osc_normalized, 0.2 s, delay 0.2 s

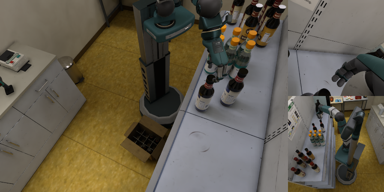R 634 -178 1534, -1 0 -100, 95 -32 -1, 49, tips 16 15 124, 21 79 125, 4 78 125. Base. Camera 900 -599 2104, -49 21 -85, 53 84 -10

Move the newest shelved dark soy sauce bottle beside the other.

[0.001, -0.012, -0.107, 0.000, 0.000, 0.000, -0.02, 0.000, 0.000, 0.000, 0.000, 0.000, 0.000, 0.000, 0.000, 0.000, 0.000, 0.000, 0.000]
